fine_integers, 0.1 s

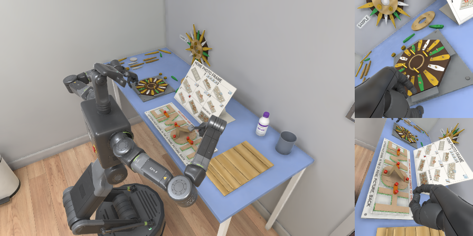R 401 -291 205, 0 0 -100, 42 91 0, 0, tips 33 78 94, 29 109 121, 5 40 64, -10 38 59, -22 38 55. L 345 537 78, 0 -1 -100, -98 -21 0, 16, tips 14 -25 124, 15 -68 126, 6 -43 74, -10 -40 66, -22 -39 60. Base. Camera -135 -930 1068, 38 65 -66, 86 -51 0
40105,-29057,20501,6823,30659,43,0,3253,7831,9410,2929,10933,12122,509,4025,6426,-985,3756,5889,-2200,3760,5462,34485,53681,7812,24436,-19679,62,1552,1449,-2528,12428,1508,-6817,12582,645,-4344,7404,-983,-3987,6559,-2152,-3910,5963,0,0,0

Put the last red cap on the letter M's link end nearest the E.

40130,-29080,20466,6829,30675,47,0,3316,7769,9392,2946,10882,12154,506,4026,6417,-990,3740,5907,-2183,3762,5461,33638,59301,7642,23912,-20311,74,1566,1464,-2522,12426,1493,-6852,12585,617,-4341,7354,-987,-3988,6573,-2132,-3912,5967,-1,-5,0
